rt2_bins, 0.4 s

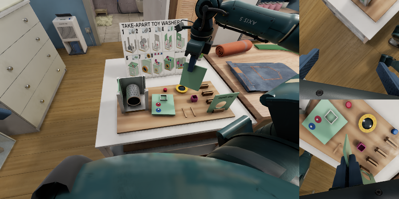R 397 -395 219, -1 0 -100, 49 -87 -1, 3. L 412 154 339, 27 -25 -93, -96 -19 -22, 110. Base. Head -29 49. Camera 97 -38 524, 58 -32 -75, -48 -88 0

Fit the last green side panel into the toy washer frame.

0 165 188 151 127 129 43 255 128 128 128 128 128 128 0 128 128 128 128 128
